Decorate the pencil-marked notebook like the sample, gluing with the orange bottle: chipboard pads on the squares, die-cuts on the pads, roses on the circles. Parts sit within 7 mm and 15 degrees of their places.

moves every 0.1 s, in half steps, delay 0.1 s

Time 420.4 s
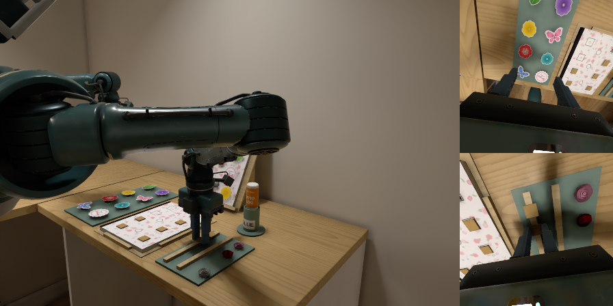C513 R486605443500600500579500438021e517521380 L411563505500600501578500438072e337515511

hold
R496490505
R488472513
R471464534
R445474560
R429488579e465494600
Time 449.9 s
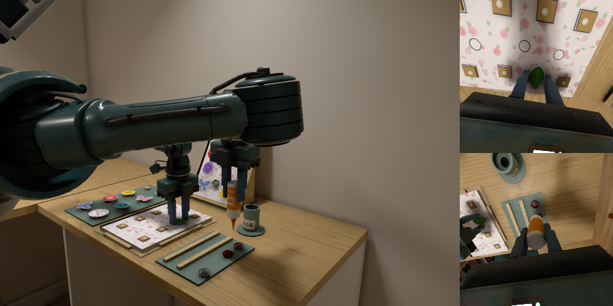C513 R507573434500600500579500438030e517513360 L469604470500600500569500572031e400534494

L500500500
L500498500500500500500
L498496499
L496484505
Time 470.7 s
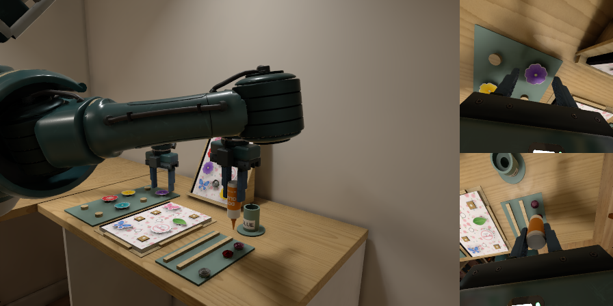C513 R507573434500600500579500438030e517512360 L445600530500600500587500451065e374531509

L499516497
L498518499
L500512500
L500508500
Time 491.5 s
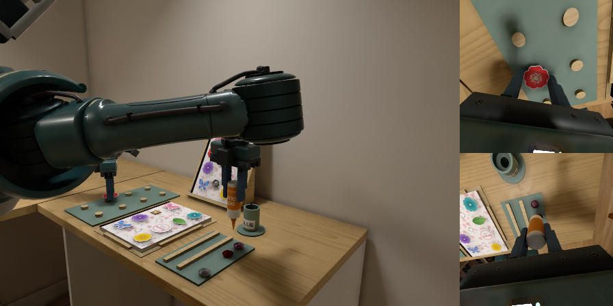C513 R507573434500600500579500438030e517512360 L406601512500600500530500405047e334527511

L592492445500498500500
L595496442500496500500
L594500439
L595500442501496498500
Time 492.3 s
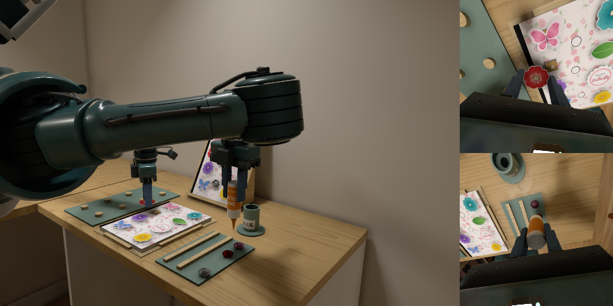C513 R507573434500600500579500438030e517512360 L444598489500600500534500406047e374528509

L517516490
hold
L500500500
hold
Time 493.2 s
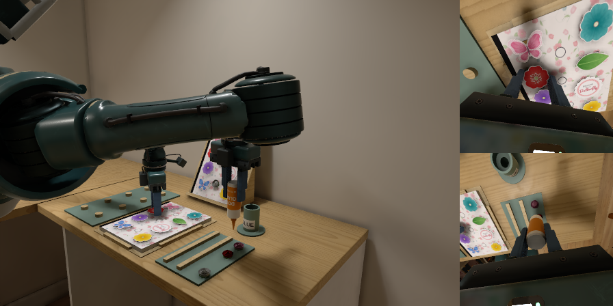C513 R507573434500600500579500438030e517512360 L449603486500600500535500406047e379531507

hold
hold
L500502500500498500510
hold
L498502504500500500500
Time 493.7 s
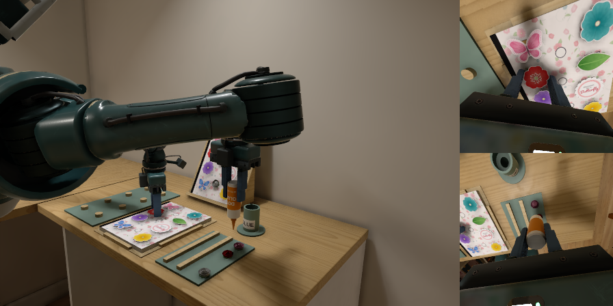C513 R507573434500600500579500438030e517512360 L449604485500600500536500407057e380531507

L498498504
L496484505
L491464505500496500500
L475444513500490500500
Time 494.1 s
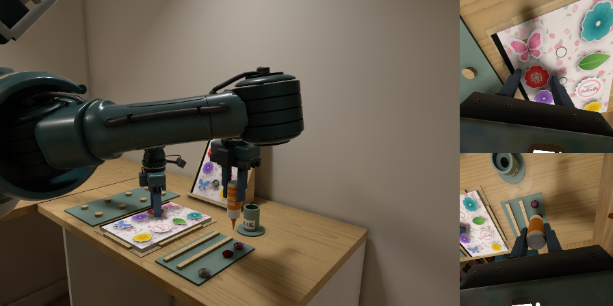C513 R507573434500600500579500438030e517512360 L449603486500600500535500406057e379531507

R497500501 L453434524500482500500
R480502507 L438434535500476500500e429458520
R457504515 L428440539500472500500e419460518
R429506525 L424446542499470502500
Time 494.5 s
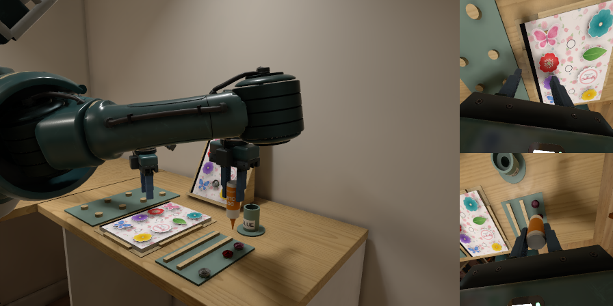C513 R505574435500600500579500438030e517512360 L440590491501600500546500411057e369523511

R409508532 L423448544499470502500
R399510534 L423448544499470502500
R398510534 L424446542500470500500
R396510533e484484582 L425448540500474500500
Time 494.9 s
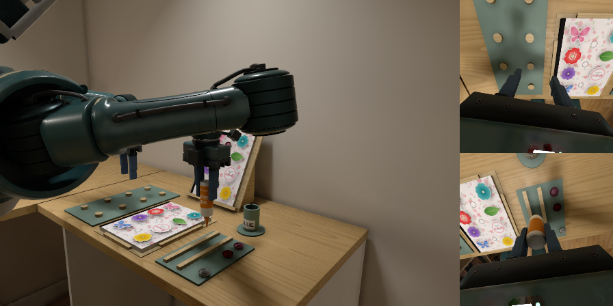C513 R488575441500600500579500438030e517511372 L424578500500600500565500424057e350518512

R395510535 L429452540499478502500
R397508535 L444462531499484502500
R399510534 L463474522500490500500
R401512535 L481488509
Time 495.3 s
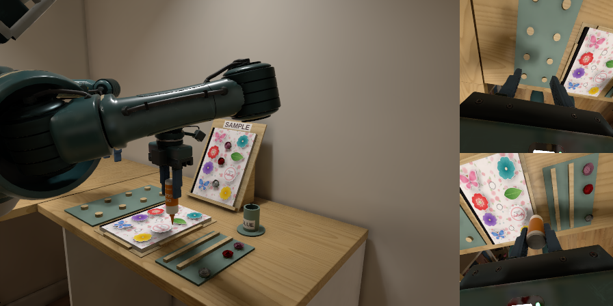C513 R465577448500600500579500438030e512508391 L409568508500600500577500436057e334515510

R406514533
R430520523
R458526513
R482518506
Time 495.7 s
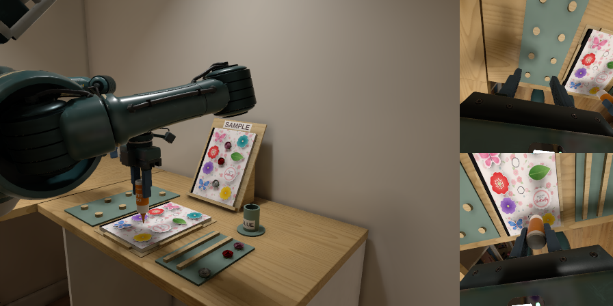C513 R446581454500600500579500438030e504510408 L406566509501600500578499437057e331515510

hold
hold
hold
hold
R497510501
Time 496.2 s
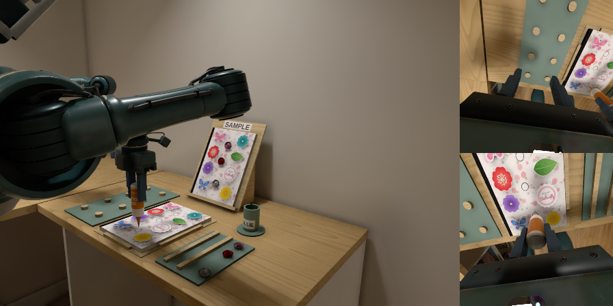C513 R444583455500600500579500438030e502511410 L407566509500600500578500437057e332515510

R495518502 L500500500500498500500
R497518501
R499510502
R501496503
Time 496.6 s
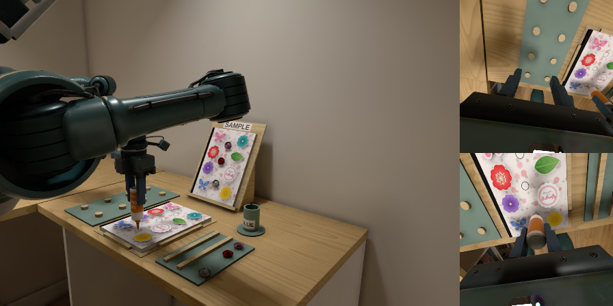C513 R443586455500600500579500438030e502513411 L407566509500600500578500438057e332515510

R505486509
R521482533e498486499
R537486558
R545496570
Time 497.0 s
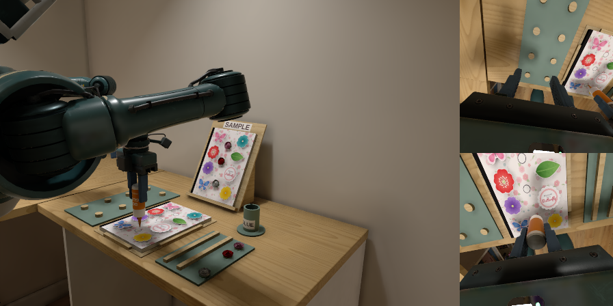C513 R445584458500600500579500438030e502511411 L407566509500600500578500438057e332515510

R542504565
R529510544
R513512521
R502514505
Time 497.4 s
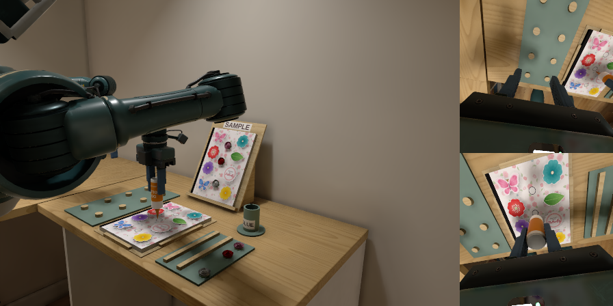C513 R454585471500600500579500438030e500514414 L407566509500600500578500438057e332515510

R499510502
R502496501
R507486505
R521482522
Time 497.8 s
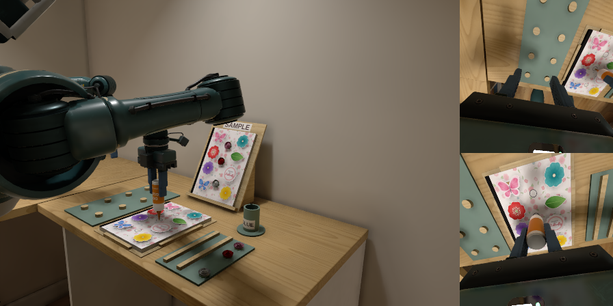C513 R454585472500600500579500438030e500514414 L407566509500600500578500438057e332515510

R535486536
R541496543
R540504540
R527510529
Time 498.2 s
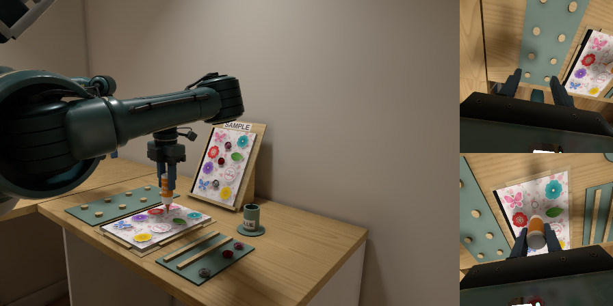C513 R461583479500600500579500438030e499515416 L407566509500600500578500438057e332515510

R512512513
R503514503
R502510501
R502494501
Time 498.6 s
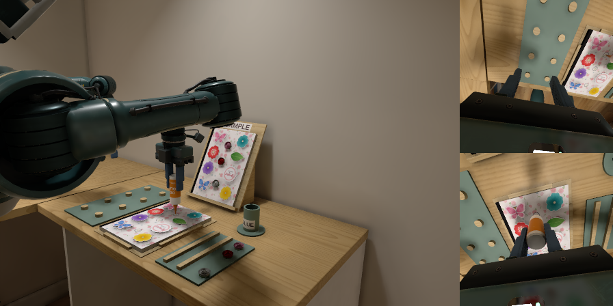C513 R464586482500600500579500438030e498516416 L407566509500600500578500438057e332515510

R505476498
R518456494
R527450492
R520466493
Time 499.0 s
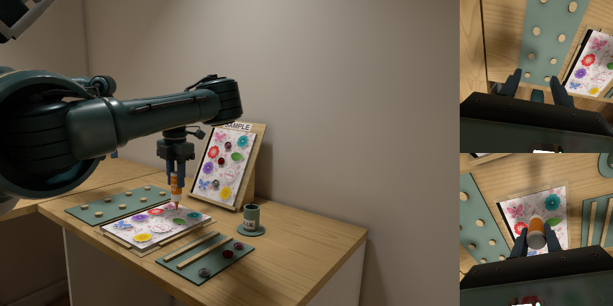C513 R466581482500600500579500438030e499514415 L407566509500600500578500438057e332515510

hold
R500500500
hold
R503498499
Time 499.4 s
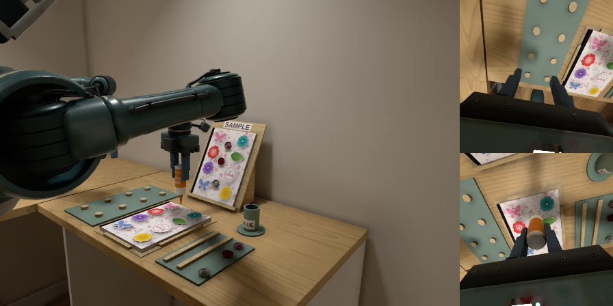C513 R468577481500600500579500438030e500512413 L407566509500600500578500438057e332515510

R519494495
R539488488
R566478482e523486464
R585472477
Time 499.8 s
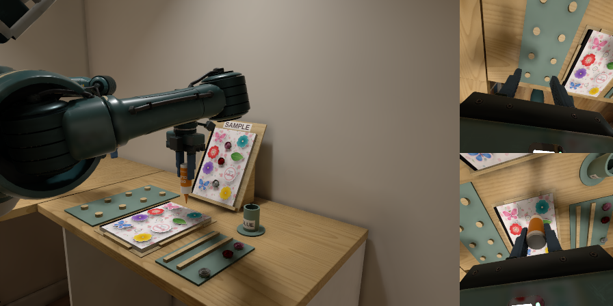C513 R474575479500600500579500438030e502512411 L407566509500600500578500438057e332515510

R596470472
R596470471
R598472473
R598476473
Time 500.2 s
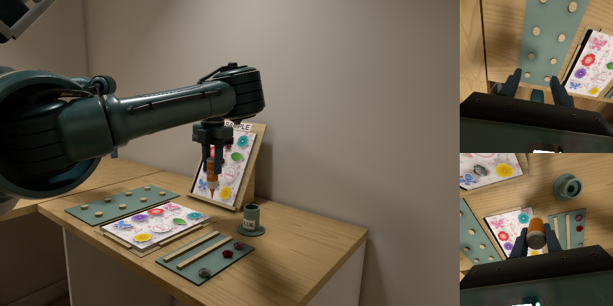C513 R494569474500600500579500438030e508510401 L407566509500600500578500438057e332515510

R600486472
R598494471
R576516477
R549534486
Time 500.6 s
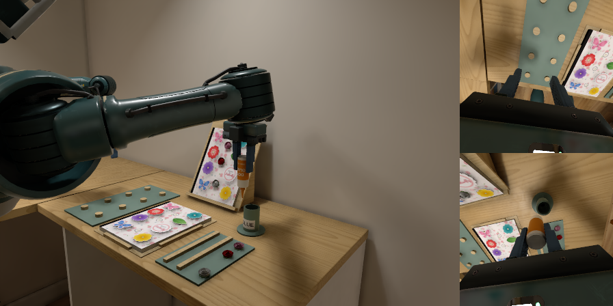C513 R517568468500600500579500438030e512511392 L407566509500600500578500438057e332515510

R524544495
R509546499e501512503
R502548501
R499546502
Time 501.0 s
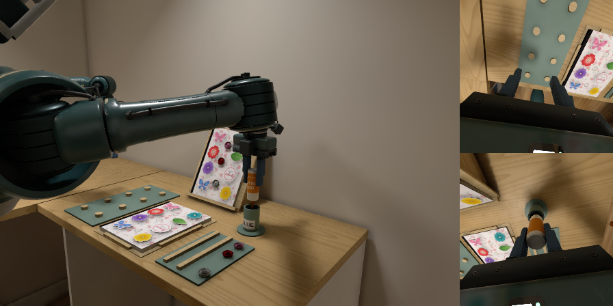C513 R520576467500600500579500438030e513514392 L407566509500600500578500438057e332515510

R498544499
R500536500
R500522500
hold
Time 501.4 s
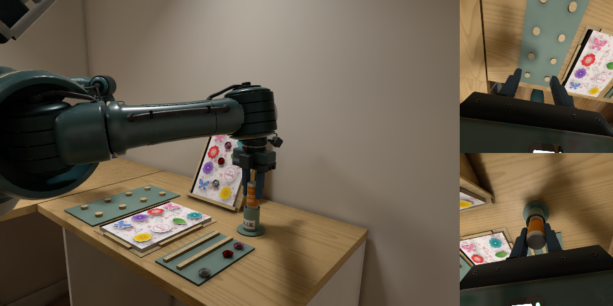C513 R520585467500600500579500438030e513518393 L407566509500600500578500438057e332515510

hold
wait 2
R500498500500500500512
hold
R500498500
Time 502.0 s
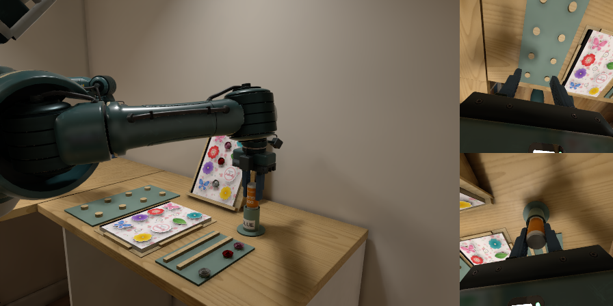C513 R520585467500600500579500438035e513518393 L407566509500600500578500438057e332515510

R497498497
R485498483
R473498465
R460498440
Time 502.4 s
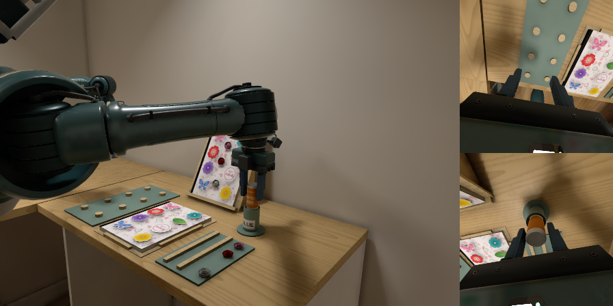C513 R518585466500600500579500438042e513518391 L407566509500600500578500438057e332515510

R448502420
R447510407
R453520403
R456528402e506504416
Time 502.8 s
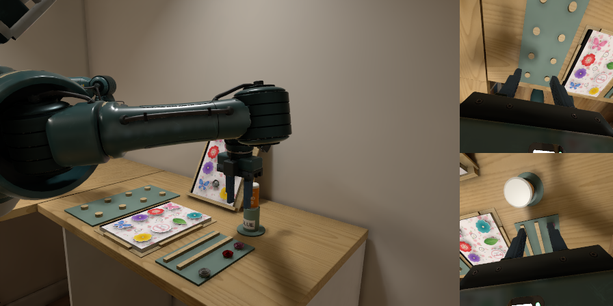C513 R508586447500600500579500438042e518518371 L407566509500600500578500438057e332515510

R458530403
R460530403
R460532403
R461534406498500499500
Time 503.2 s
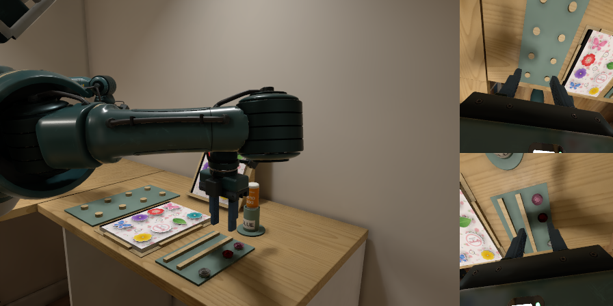C513 R500591429500600500579500438042e518519358 L407566509501600500578500438057e332515510

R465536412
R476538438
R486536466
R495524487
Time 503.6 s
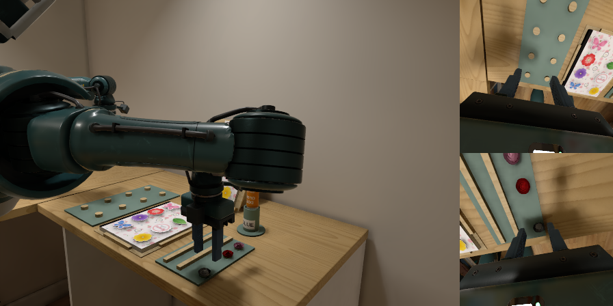C513 R492599411500600500579500438042e515524342 L406566509500600500578500438057e332515510

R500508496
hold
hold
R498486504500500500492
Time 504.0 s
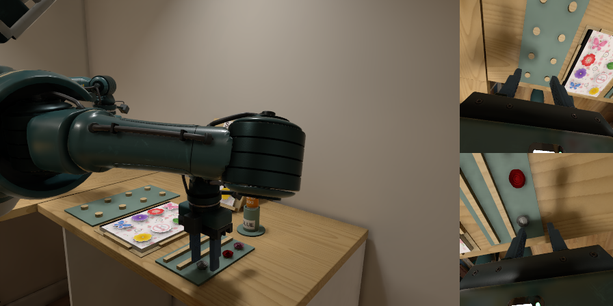C513 R492601410500600500579500438042e515524341 L407566509500600500578500438057e332515510

R497476507500504500500
R498478510500516500500
R497488512500528500500
R497494512502534501500e505492515 Le498500499
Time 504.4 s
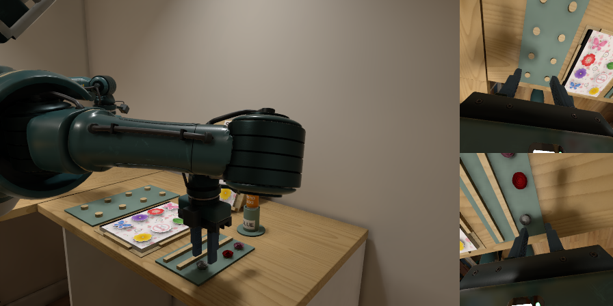C513 R492597411500600500574500432034e515523343 L407566509500600500578500438057e332515510

R497498512502534501500
R497500512500534500500
R498500510500536500500
R498500510500536500500
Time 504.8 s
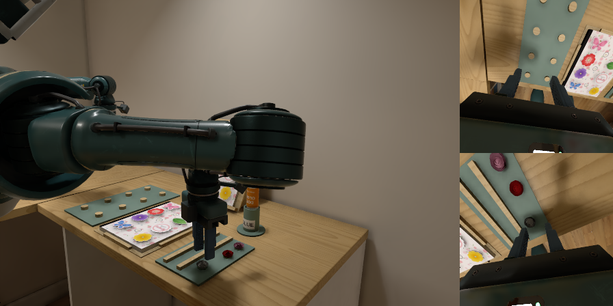C513 R491597413500600500557500418034e516522345 L407566509500600500578500438057e332515510

R498502510500534500500
R499504508500534500500
R499504508502534501500
R497506507502534501500
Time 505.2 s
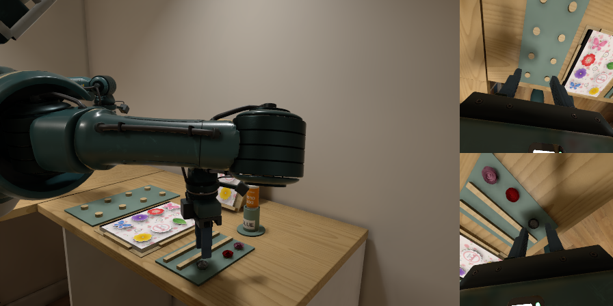C513 R491597416501600500530500405034e517523348 L407566509500600500578500438057e332515510

R497508507500536500500
R500508506500536500500
R500510504500534500500
R499512502502534501500
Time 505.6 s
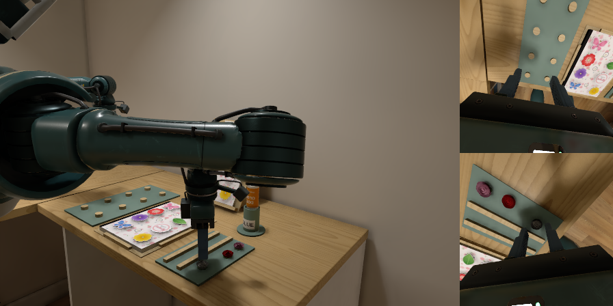C513 R490599417500600500508500400034e517524349 L407566509500600500578500438057e332515510

R500512500502532501500
R501508498500520500500e502498501
R500504500e503494503
hold
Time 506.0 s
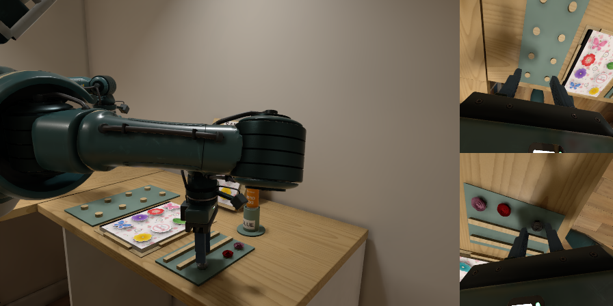C513 R490601417500600500486500401034e517524350 L407566509500600500578500438057e332514510

hold
R499512497
R498522495
R499524497
